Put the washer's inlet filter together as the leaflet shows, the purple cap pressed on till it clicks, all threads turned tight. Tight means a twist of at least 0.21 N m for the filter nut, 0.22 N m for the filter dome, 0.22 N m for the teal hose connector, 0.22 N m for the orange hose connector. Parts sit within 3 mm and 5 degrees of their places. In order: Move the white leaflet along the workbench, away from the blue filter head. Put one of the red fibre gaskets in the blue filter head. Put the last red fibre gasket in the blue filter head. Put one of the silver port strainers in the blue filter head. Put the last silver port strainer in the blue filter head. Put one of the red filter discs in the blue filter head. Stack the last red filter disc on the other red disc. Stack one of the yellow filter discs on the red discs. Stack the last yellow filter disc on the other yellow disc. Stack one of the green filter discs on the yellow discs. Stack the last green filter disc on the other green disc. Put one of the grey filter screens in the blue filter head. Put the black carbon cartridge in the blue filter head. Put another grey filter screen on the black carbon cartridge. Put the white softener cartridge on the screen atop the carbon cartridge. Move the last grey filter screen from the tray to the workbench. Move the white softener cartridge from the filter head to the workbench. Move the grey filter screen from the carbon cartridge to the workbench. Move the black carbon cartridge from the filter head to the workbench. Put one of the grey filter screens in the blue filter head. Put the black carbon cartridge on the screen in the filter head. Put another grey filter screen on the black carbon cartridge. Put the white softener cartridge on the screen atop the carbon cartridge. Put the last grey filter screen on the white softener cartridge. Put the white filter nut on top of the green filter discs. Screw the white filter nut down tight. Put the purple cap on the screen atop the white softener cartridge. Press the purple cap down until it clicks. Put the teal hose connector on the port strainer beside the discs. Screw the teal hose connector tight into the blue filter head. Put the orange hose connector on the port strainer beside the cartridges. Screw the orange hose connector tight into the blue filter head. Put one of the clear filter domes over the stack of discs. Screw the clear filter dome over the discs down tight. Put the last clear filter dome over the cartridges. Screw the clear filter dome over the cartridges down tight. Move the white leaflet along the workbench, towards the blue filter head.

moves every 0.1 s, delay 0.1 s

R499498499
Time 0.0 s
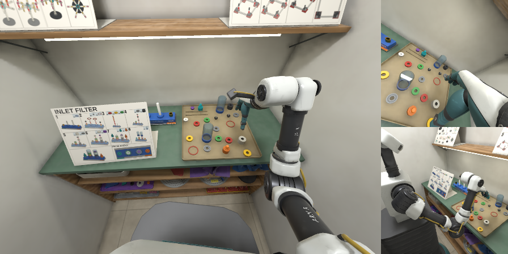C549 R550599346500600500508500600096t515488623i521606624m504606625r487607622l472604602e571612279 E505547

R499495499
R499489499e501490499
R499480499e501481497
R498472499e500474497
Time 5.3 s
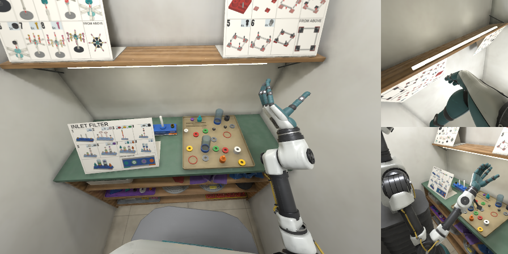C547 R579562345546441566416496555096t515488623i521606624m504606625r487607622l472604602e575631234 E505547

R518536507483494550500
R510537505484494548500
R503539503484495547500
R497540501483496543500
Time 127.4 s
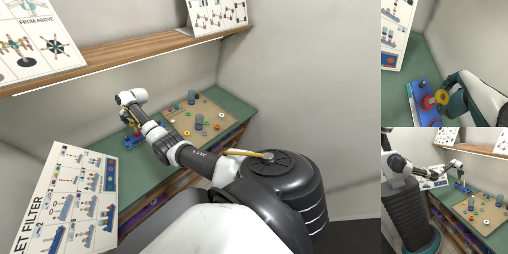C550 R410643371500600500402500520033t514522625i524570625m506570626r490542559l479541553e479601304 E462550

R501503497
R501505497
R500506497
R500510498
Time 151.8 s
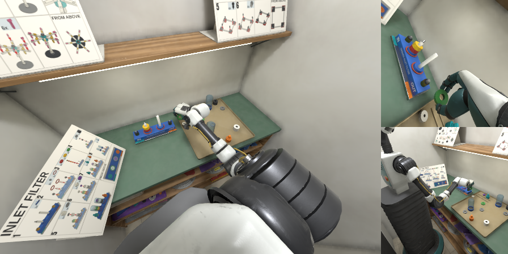C550 R478651393485591540416467543034t515521625i524570626m506569625r490541559l478540554e545626297 E462550

B497477534
B498486521
hold
hold
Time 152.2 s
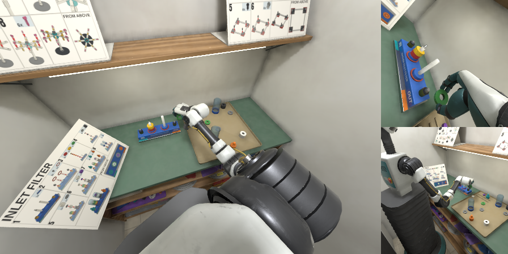C551 R477651392485591539416467543034t515521625i524570626m506569625r490541559l478540554e544626295 E462550

hold
hold
hold
Ri500496499m500498499r500501499l501500499
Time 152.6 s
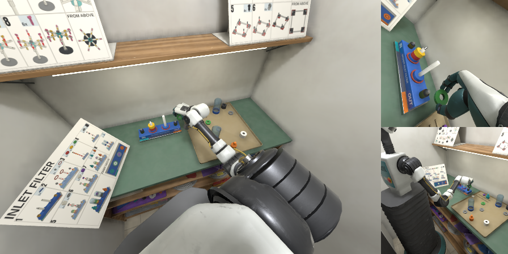C550 R479651393485591540416467543034t515521625i524570626m506569625r490541559l478540554e546626297 E462550

hold
hold
hold
R495484498498500499500
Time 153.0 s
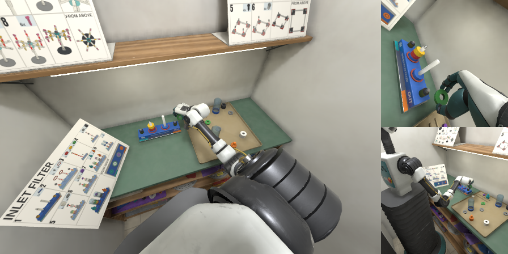C550 R478651393485591539416467543034t515521625i524569626m506570625r490542559l479540553e545626297 E462550

R489471497495500498500
R476463496492500497500
R463469492490500496500
R452476490490500496500
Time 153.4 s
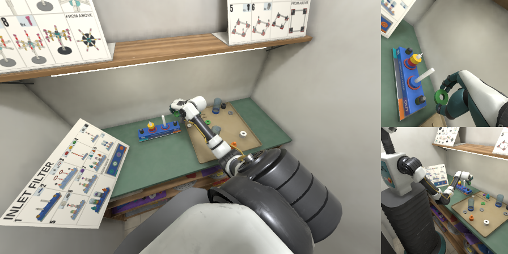C550 R472641392488594532415473545034t515521625i524569626m506570625r490542559l479540553e540625300 E462550

R448485488490500496500
R446493487490500496500
R447498487490500496500
R447503487490500496500
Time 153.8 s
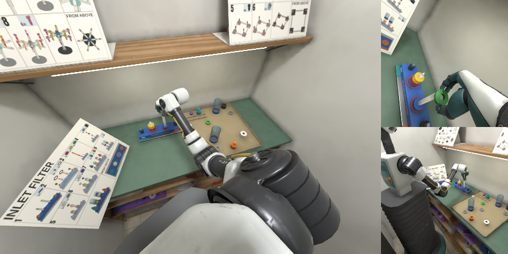C550 R453637387493598519414484548034t515521625i524569626m506570625r490542559l479540553e516623303 E462550

R450507488490500496500
R456511490489500496500
R467512492489500496500
R481508495
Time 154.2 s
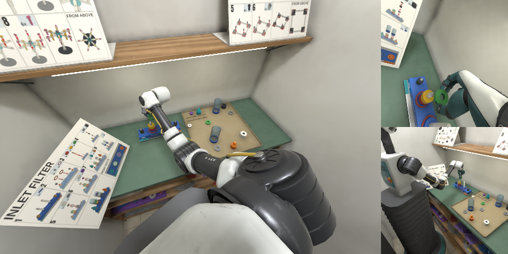C550 R434642382499600502413498550034t515521625i524569626m506570625r490542559l479540553e493613304 E462550

R492503497
R499499498500500500500
hold
R500498499
